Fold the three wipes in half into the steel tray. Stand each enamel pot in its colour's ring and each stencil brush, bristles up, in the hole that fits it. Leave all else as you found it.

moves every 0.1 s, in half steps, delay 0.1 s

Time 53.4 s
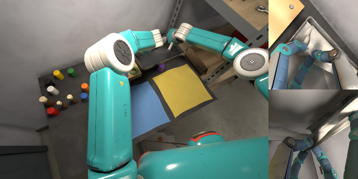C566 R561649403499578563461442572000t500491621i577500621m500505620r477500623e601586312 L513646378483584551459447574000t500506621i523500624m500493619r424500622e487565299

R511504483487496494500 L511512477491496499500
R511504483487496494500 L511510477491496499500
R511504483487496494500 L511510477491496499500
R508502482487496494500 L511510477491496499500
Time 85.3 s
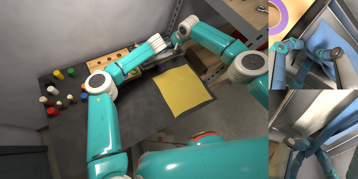C566 R567652393503594534458470586001t500491620i601500603m500505619r472500624e601590312 L516652369484591538459459582000t500509621i530500624m500495619r402500607e476604297

L502496495490502495500
R502496495499500498500 L502496495492502496500
R502498495 L500496496495500498500
hold
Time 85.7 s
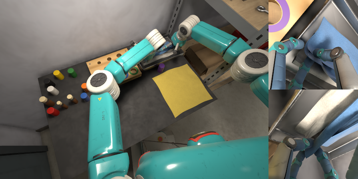C566 R568652392504594533458472586001t500491620i601500603m500505619r472500624e603589313 L517652368487594531459466585000t500509621i530500624m500495619r402500607e477603297

hold
hold
hold
Rt500495500m500506503
hold
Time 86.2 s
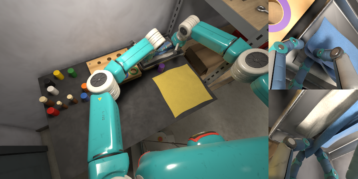C566 R568652392504594533458471586001t500491620i601500603m500505619r472500624e603589313 L517652368488594531458467585000t500509621i530500624m500495619r402500607e477603297

Rt500494500
Rt500493501m500506502
Rt500492502m500505502
Rt500491502m500504501
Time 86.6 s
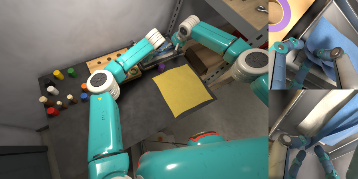C566 R568652392504594533458471586017t500482621i601500603m500513623r472500624e603589313 L517652368487594531458467585000t500509621i530500624m500495619r402500607e477603297

Rt500491502
Rt500492501
Rt500492501
Rt500493500
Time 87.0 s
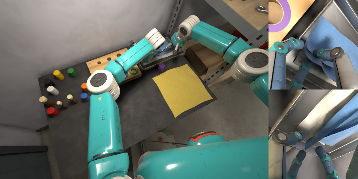C566 R568652392504594533458472586031t500471623i601500603m500515623r472500624e603589313 L517652368487594531458467585000t500509621i530500624m500495619r402500607e477603297

Rt500495500
hold
Lt500506503m500493504
Lm500497500
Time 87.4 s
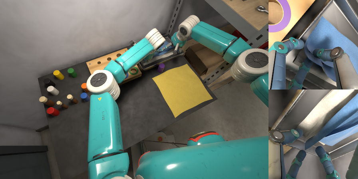C566 R568652392504594533458472586034t500467623i601500603m500515623r472500624e603589313 L517652368487594531458467585001t500509621i530500624m500495619r402500607e477603297

Lm500497500
Lm500497500
Lt500501500m500497500
Lm500496500
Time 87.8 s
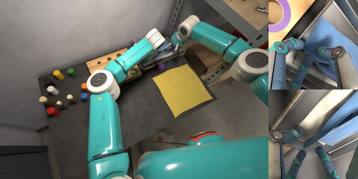C566 R568652392504594533458472586035t500467623i601500603m500515623r472500624e603589313 L517652368487594531458467585010t500515623i530500624m500491620r402500607e477603297

Lm500496500
Lm500495501
Lm500495502
Lm500495502
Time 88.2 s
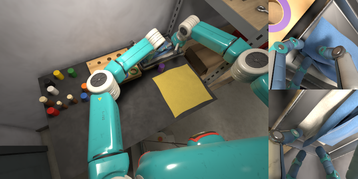C566 R568652392504594533458472586035t500467623i601500603m500515623r472500624e603589313 L517652368487594531458467585015t500515623i530500624m500486620r402500607e477603297

Lm500495501
Lm500495501
Lm500495501
Lm500495501
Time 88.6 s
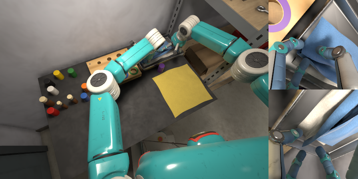C566 R568652392504594533458472586035t500467623i601500603m500515623r472500624e603589313 L517652368487594531458467585021t500515623i530500624m500481622r402500607e477603297

Lm500495501
Lm500495501
Lm500495501
Lm500495500
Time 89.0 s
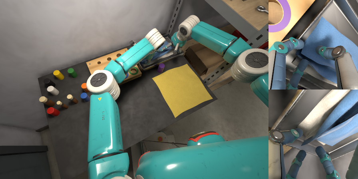C566 R568652392504594533458471586035t500467623i601500603m500515623r472500624e603589313 L517652368487594531458467585026t500515623i530500624m500475623r402500607e477603297

Lm500495500
hold
R502494495497500499500 L502496495498500501500
R504490492495500498500 L505492492497500499500
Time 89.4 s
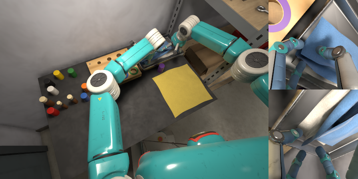C566 R568652391504595532458472586035t500467623i601500603m500515623r472500624e603589313 L517652368487594530458467585031t500515623i530500624m500471623r402500607e477603297

R504486488494500496500 L507488489497500497500
R506482483492500495500 L507484485495500498500
R508478482489500493500 L508478482493500498500
R508474480489500493500 L509474479493498498500
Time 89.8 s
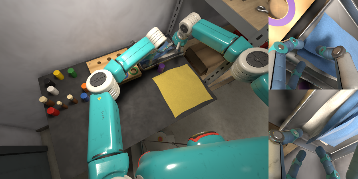C566 R569649389508596526457480588035t500467623i601500603m500515623r472500624e601587312 L518649365489596526458471586031t500515623i530500624m500470623r402500607e477602297

R506472476489500493500 L507474478493498498500
R509470478491502493500 L507472478491500499500
R504470482492500495500 L504470482493500498500
R499470485494500496500 L499470485493500498500
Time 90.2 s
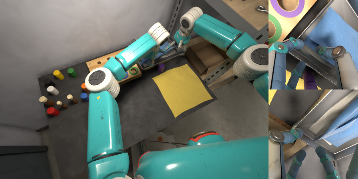C566 R570642384513597518456489589035t500467623i601500603m500515623r472500624e602584313 L520643361490597520457477587031t500515623i530500624m500470623r402500607e476599298

R493470488497500497500 L492470490
R492470490499500496500 L489470489497500499500
R491472488501500497500 L488472490
R489476489 L488474490
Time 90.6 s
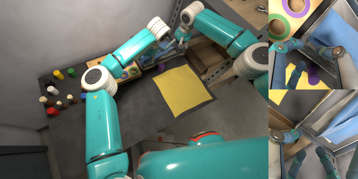C566 R568637382515597518456490589035t500467623i601500603m500515623r472500624e601580312 L518638359491598519457479588031t500515623i530500624m500470623r402500607e474597297

R493480494 L491480493498500501500
R493486494499500498500 L493486494
R496490495 L494490496
R499494496
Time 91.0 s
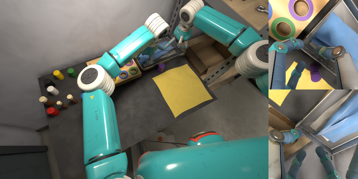C566 R567635381515597518456491589035t500467623i601500603m500515623r472500624e600579312 L516635358491598518457480588031t500515623i530500624m500470623r402500607e472595297

hold
hold
Lt500505500i504500500m500495500
Lt500504499i508500501m500492501
Lt500507500
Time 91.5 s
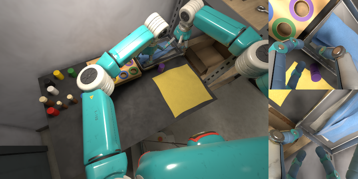C566 R567635381515597518456491589035t500467623i601500603m500515623r472500624e600579312 L516635358491598518457480588035t500517623i532500624m500468623r402500607e472595297

Lt500508501i508500501m500492501
Lt500509502i508500501m500492501
Lt500510501i508500500m500493500
Lt500509501i508500500m500494500
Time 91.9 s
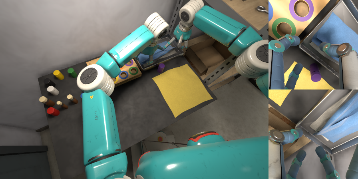C566 R567635381515597518456491589035t500467623i601500603m500515623r472500624e600579312 L516635358491598518457480588054t500526624i541500625m500459624r402500607e472595297

Lt500509500i508500500m500495499
Lt500509500i508500500m500494499
Lt500509500i508500499m500495499
Lt500509500i508500499m500495500
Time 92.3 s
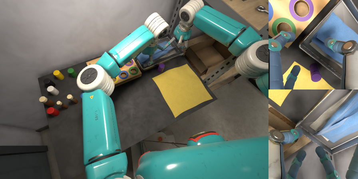C566 R567635381515597518456491589035t500467623i601500603m500515623r472500624e600579312 L516635358491598518457480588071t500538624i550500625m500453624r402500607e472595297

Lt500509499i508500499
L500496496499500498500t500509499i508500499m500498500
R499494496 L504492488t500507499i508500499
R496490495 L507486478499500498500i508500498
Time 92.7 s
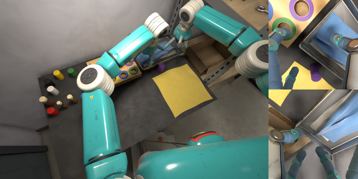C566 R567635381515597518456491589035t500467623i601500603m500515623r472500624e600579312 L516635357491598517457481588086t500549624i559500624m500449624r402500607e471595297

R493484494 L511480466500502494500i508500498
R493480492500502500500 L514476456499502492500i508500498e476494494
R490478491 L519474448497502493500i508500498e476486494
R490478491498502501500 L524476444496502491500i508500497e476480494
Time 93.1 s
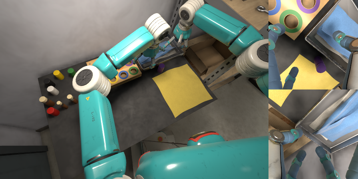C566 R566632380516597518457491590035t500467623i601500603m500515623r472500624e598577311 L519631350496598517457483589089t500551623i569500622m500449624r402500607e467594296

R489480489 L528480443496502491500i508500497e478482493
R488482490499500503500 L528486443496502491500i508500497e485492495
R490484491499500503500 L530490444495502491500i508500497
R490486491 L532496448495502491500i507500496
